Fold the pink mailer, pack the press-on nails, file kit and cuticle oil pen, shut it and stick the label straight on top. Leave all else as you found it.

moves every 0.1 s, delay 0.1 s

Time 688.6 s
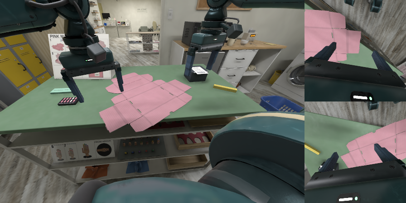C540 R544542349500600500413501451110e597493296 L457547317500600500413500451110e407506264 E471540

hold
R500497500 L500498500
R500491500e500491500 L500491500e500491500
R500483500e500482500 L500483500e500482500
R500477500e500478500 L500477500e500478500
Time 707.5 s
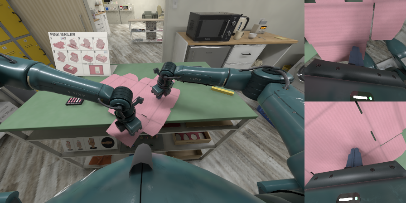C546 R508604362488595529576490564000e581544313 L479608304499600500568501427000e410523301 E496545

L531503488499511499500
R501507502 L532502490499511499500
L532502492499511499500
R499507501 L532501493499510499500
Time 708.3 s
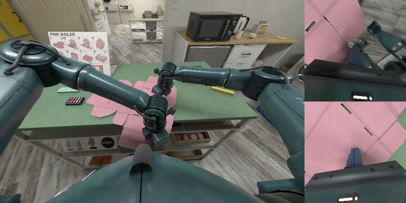C546 R508605363489595530576489564000e581544313 L503608298500600499546500411000e434527308 E496545

L503500501
L500500501500500500500
hold
hold
hold
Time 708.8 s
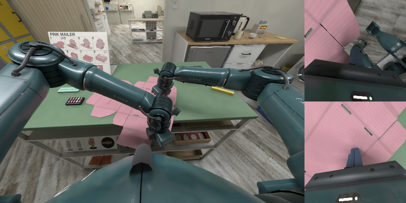C546 R508605363489595530576489564000e581544313 L504609298500600500545500411000e434527308 E496545

hold
L500501501
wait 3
L493482506501499499500e489484496
R500504499 L484466512502497499500e476476493
R504495496499502500500 L470471521503495498500e460482490
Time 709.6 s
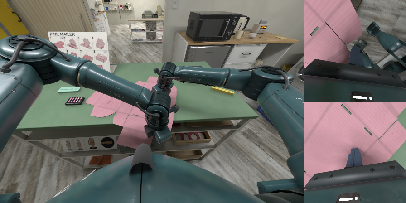C546 R508604363489595530576489564000e581544313 L499599301501600502548501412000e429521306 E496545

R509485492498504500500 L458484530504493496500e448489485
R517478487497508501500 L453489533506492496500e445494481
R523479481496511501500 L453490533506492496500e448498478
R529484476495514501500 L453490534506492496500
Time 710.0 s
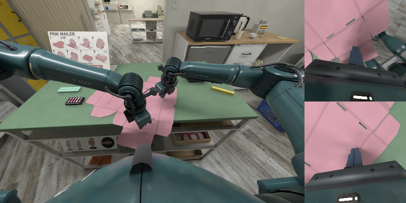C546 R515597357491596527583492555000e588540311 L481595314507599509557504418000e406518298 E496545

R532488473494515500500 L454491535506491496500
R533490470494516500500 L460493540508489495500
R529492469494516501500 L468495548510486493500
R516496464494516501500 L475497554511484492500e485507489
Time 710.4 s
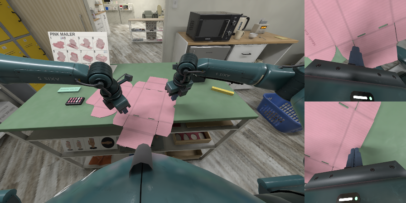C546 R529592344496598521594497535000e600538304 L463591332512597523571508430000e390521287 E496545

R503499459493517500500 L477498558512483492500e491507494
R495501456493517500500 L478498558513482491500e494510497
R492502455494516500500 L482499558513482491500e500509502
R489503457494515501500e495499504 L496502558511485492500
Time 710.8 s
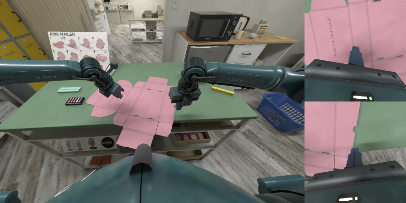C546 R528592326499599513599499510000e602538302 L453590357516589544588508452000e388524286 E496545

R484504459494515501500 L511505559510487493500
R479506464494514500500 L518507559509488494500
R474508467495512500500 L519508558509489494500
R469509472496511501500 L519508559509489494500
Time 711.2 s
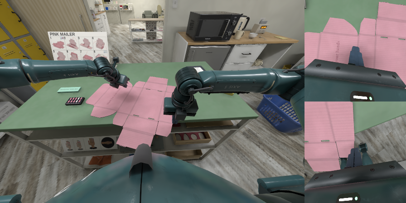C546 R519594309500600505599500489000e594539307 L458593383514580558595505470000e401531297 E496545

R467512476496509501500 L519509557509489494500
R469516480496508500500 L517515549507490495500
R474517484497507500500 L513521537506492496500
R485511490 L509515520
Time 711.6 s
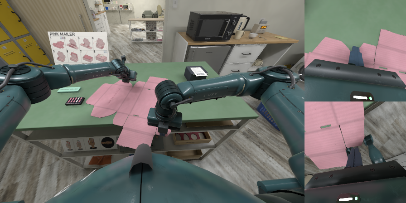C546 R506601300501600500597500477000e579544314 L463600404510573568599500485000e419541305 E496545

L505505506502499499500
hold
R500500500
hold
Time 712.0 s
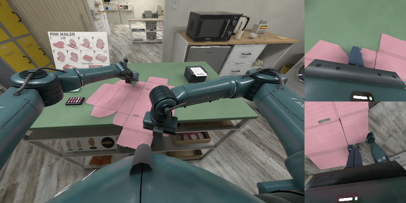C546 R505602299500600500597500476000e578545314 L464601405510572569599500486000e421542306 E496545

hold
hold
L502500500
hold
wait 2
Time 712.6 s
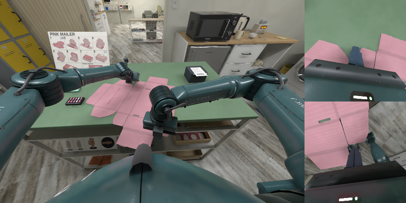C546 R505602299500600500597500476000e578545314 L465601405510572569599500486000e421542306 E496545

R498506500 L497504497
R496512500 L495508494500499500500
R496513500 L496509496e497499499
R499512500 L499507499
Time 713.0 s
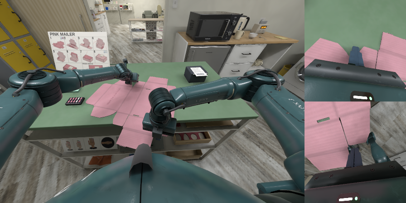C546 R504605299500600500597500476000e577547314 L463603404510572569599500487000e419543305 E496545

R501510500 L500505500
R500507500 L500505500
R499504500
hold
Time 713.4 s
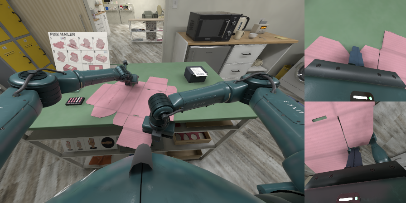C546 R504609299500600500597500476000e577549314 L463604404510571570599500487000e419543306 E496545

R500501501
hold
hold
hold
R498500504 L501504495
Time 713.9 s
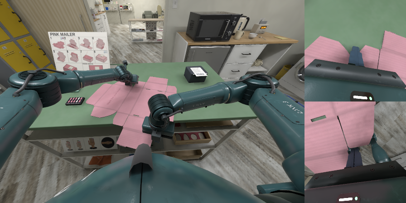C546 R504609299500600500597500476000e577549314 L463604404509571570599500487000e419543305 E496545

R497500507 L501503490
R501499505500499500500 L501503489
R508499502500498500500 L501503491
R517500502500496501500e518495494 L502503492
